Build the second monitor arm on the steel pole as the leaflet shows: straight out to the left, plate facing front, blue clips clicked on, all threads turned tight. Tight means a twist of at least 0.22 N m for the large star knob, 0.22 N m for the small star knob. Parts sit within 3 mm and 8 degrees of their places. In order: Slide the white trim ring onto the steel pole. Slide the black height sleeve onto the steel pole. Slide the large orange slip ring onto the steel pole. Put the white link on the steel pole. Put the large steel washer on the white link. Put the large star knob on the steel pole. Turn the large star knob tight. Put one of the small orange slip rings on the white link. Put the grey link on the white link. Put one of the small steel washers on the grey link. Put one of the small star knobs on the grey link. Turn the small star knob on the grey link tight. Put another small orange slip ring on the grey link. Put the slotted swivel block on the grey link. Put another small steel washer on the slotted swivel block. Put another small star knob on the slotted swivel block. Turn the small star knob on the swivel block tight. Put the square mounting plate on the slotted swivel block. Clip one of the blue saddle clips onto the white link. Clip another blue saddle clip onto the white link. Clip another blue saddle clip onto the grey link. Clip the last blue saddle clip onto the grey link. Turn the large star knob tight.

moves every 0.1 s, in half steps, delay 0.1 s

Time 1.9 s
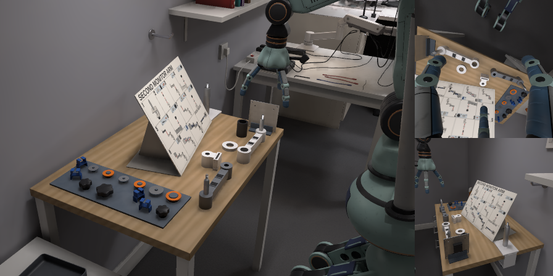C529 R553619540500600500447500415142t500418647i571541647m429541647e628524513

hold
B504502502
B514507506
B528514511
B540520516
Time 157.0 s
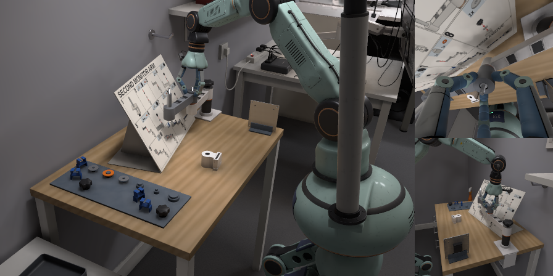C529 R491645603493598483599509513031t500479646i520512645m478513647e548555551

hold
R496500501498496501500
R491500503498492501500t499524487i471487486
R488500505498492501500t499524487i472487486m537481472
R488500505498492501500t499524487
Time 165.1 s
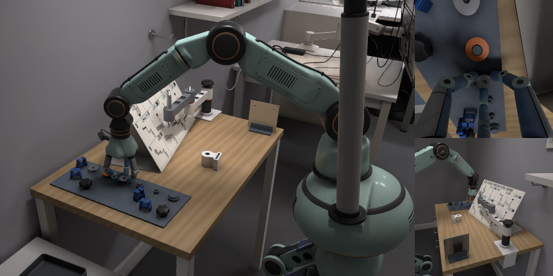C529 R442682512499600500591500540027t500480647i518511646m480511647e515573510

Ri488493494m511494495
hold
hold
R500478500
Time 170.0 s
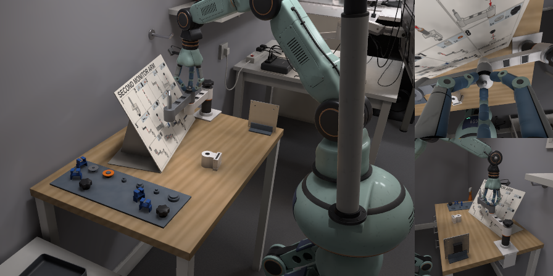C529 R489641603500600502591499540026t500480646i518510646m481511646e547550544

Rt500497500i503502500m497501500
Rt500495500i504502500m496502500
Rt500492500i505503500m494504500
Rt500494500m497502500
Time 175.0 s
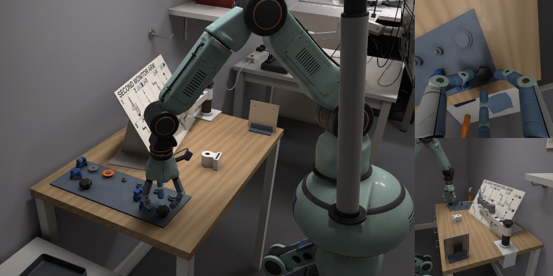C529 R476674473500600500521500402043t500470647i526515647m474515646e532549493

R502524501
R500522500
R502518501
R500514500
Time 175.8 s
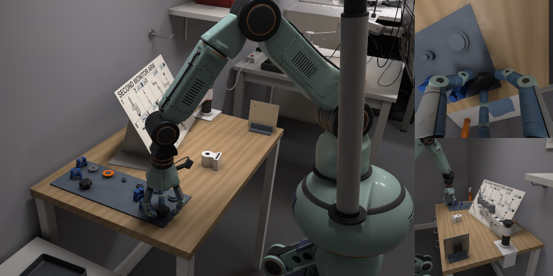C529 R477681473500600500520500402042t500471647i525515647m475515646e529552493

Rt500505500i496497500m503498500
Rt500505500i496498500m503498500
Rt500505500i496498500m503498501
Rt500501499i499499499m500500501
Rt500511495i486492493m513493494
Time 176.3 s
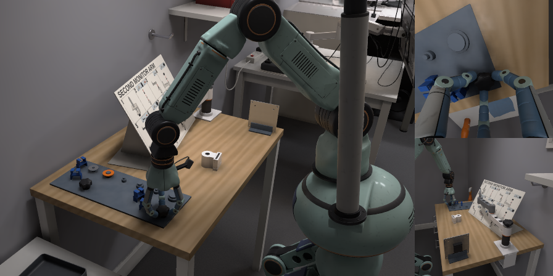C529 R477681473500600500520500402033t500477647i521513647m477513647e529552493

Rt500521489i474485484m525485484
Rt500527485i467481477m533481476
Ri468482478m532482478
hold
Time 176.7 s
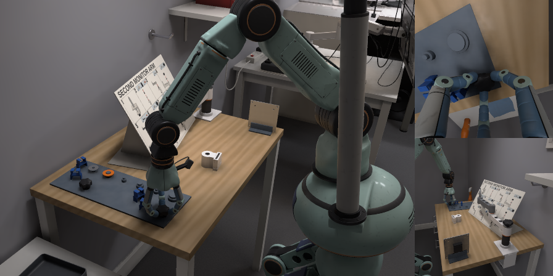C529 R477681473500600500520500402029t500479645i520510646m479512645e529552493

Rt500524487i468484479
Ri467484478m531481479
R500498500
R501484504
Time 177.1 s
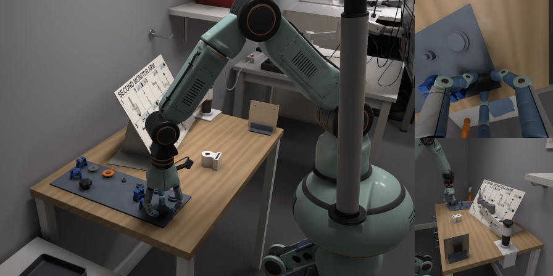C529 R477681473500600500520500402029t500479645i520510646m479512645e529552493

R503468511
R507462533500498500500
R512464556500494500500i467485478
R517464576500492500500
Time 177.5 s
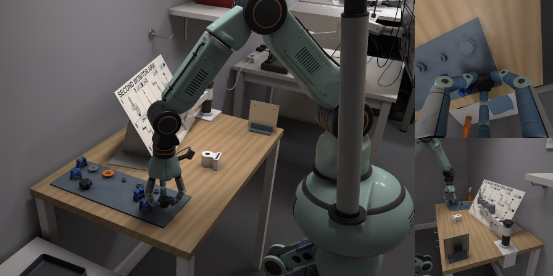C529 R478674478499600500521500402029t500479645i520510646m479512645e533549495

R519460589500490500500
R519458596501490498500
R519460596501492498500
R519462596501492498500
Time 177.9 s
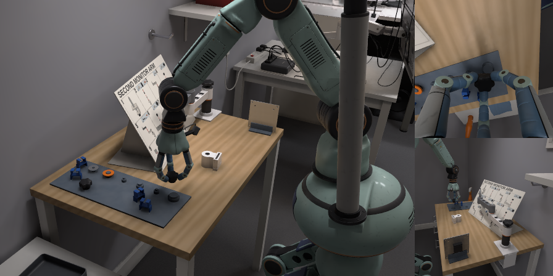C529 R482666498500600500528500404029t500479645i520511646m479512645e541542504

R519460596502490499500
R518460595502490501500
R517462597500492500500
R513464598501492498500
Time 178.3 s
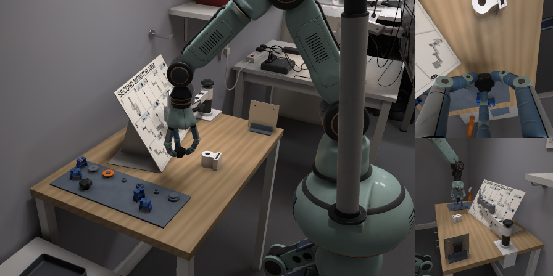C529 R487656522500600499535500407029t500479645i520511646m479512645e551536513

R506464600502490499500i467485478m532482478
R503464601502490499500
R501466601502492501500
R502468599502492501500
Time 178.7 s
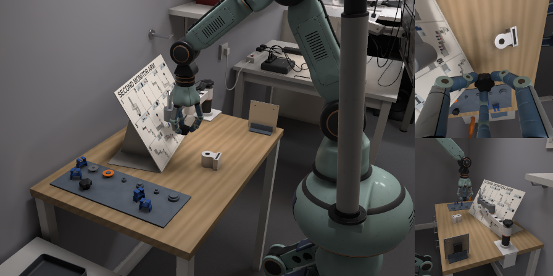C529 R488648544500600500542500409029t500479645i520511646m479512645e554536519

R502466599502490499500
R501466601502490499500
R502468599502492501500
R502468599502492501500
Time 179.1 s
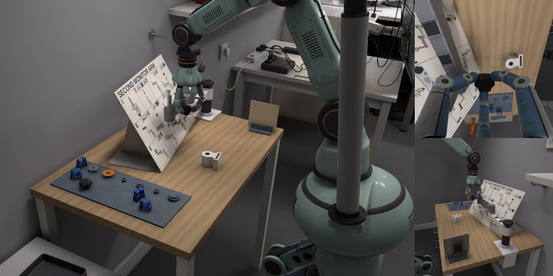C529 R488642563500600500548500412029t500479645i520511646m479512645e554537524

R502468599502490499500t500523488i466486479
R501468601501490498500
R501468601500492500500
R500472596502492501500
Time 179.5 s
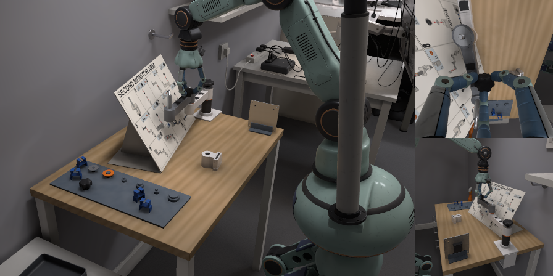C529 R488634587500600500554500416029t500479645i519511646m478512646e551543535

R501476586502492501500
R501486565502494501500
R502500542502496501500m533484478
R501510519
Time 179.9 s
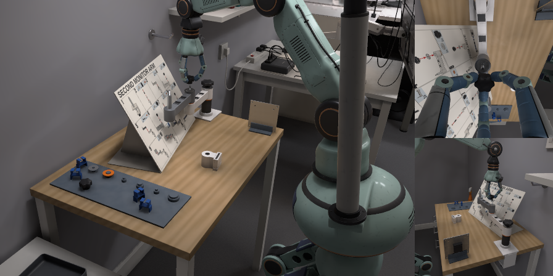C529 R488631601500600501558500418029t500479645i519512646m478512646e549547542

R501514504
R500510500
hold
hold
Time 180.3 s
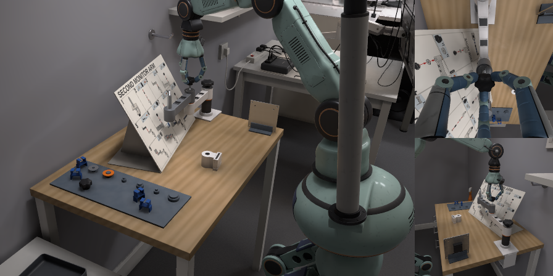C529 R489633603500600501558501419029t500480645i519512646m479513646e548549543

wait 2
R499504502501500498500
R501508504
R501512502
R500512500
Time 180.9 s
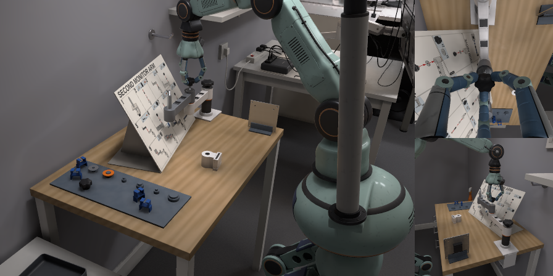C529 R489634603501600502558501419029t500480645i519512646m479513646e548549544

R500512500
R500512500i466485478m534483477
R501512498
R499510496
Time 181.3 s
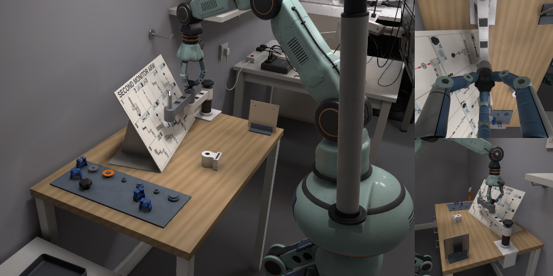C529 R489636603501600502558501419029t500480645i519512646m479513646e547550544

R499506496
hold
R499504496
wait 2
R499504496500544500500t500522489i466486478
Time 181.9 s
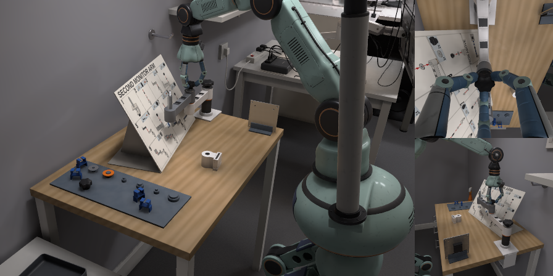C529 R489637603501600502558501419029t500480645i520511646m479513645e547550544

R499504496501590502500
R497504495501604502500
R497504497499606502500
R497504497499606502500
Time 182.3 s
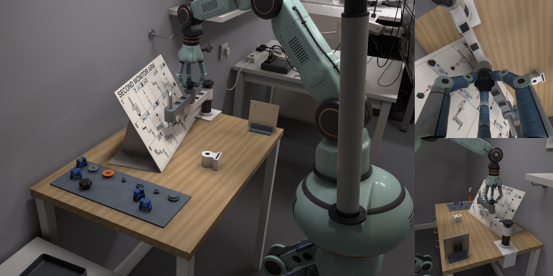C529 R489637603500600502510502401029t500479646i520510646m480513645e548550544

R497504497500608500500
R497504497500606500500i465488478m533482477
R497504497501606502500
R497504497501606502500
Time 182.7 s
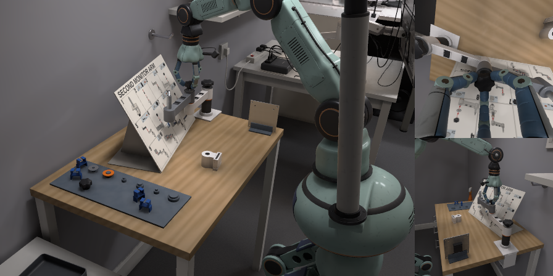C529 R489637603501600502436502423029t500479646i520510646m480513645e547550544

R499504498499608502500
R498504499499608502500i465488478m533483478
R498504499501606502500
R498504499502606501500
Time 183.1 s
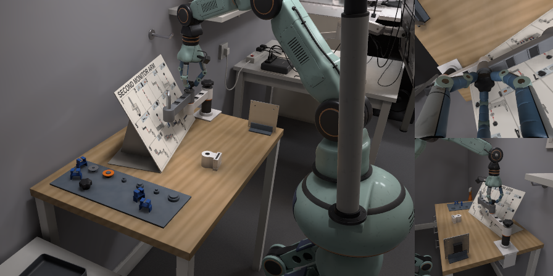C529 R489637603501600502400501492029t500479646i520511646m479512645e548550544

R500504500500606500500
R499504502499606502500
R499504502501606502500
R501504502502608501500
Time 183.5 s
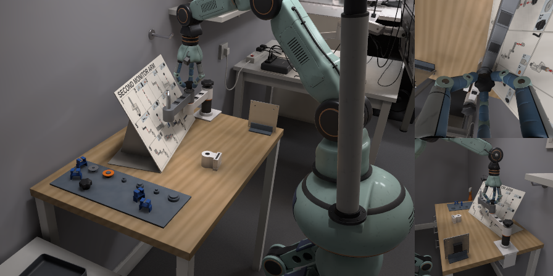C529 R489637603501600501424500565029t500480645i520511646m479513645e547550544

R501504502502608501500
R501504502501606502500
R503502503501606502500
R503502503500608500500
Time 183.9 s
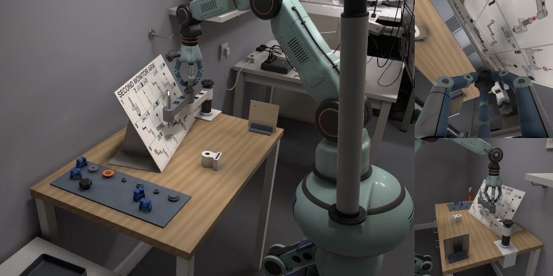C529 R488637603500600502493498600029t500480645i520511646m479513645e547550544

R503504503500608500500
R504504501502606501500
R504502501502604501500
R504502501499604502500t500521489i465489477
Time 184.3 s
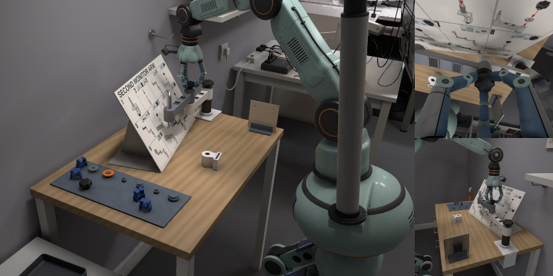C529 R488637603501600502567498574029t500480645i520511646m479513645e547550544

R502504501499608502500
R502502501502606501500
R502502499502606501500
R501502498500606500500
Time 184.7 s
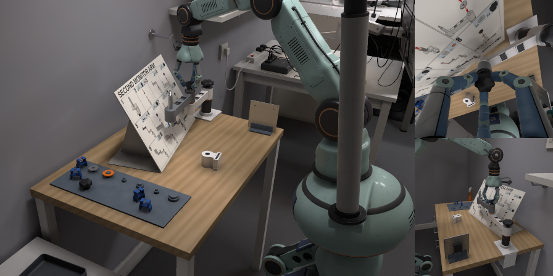C529 R489637603500600502600499505029t500480645i519512646m479512645e548550544

R501502498500598500500t500516493i472491485m526486485
R499502498500562500500t500505498i490497496m510495496
R499502498t500499500i501500500m499500500
R499502498500504500500t500497500i502501500m497501500
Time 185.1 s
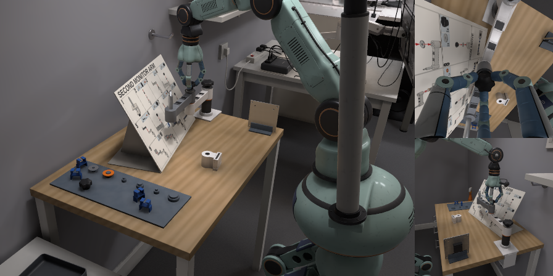C529 R489637603501600502582500442030t500479646i520512646m479513645e547550544

Rt500496500i502502500m496501500
hold
Rm501500500
Rm501500500
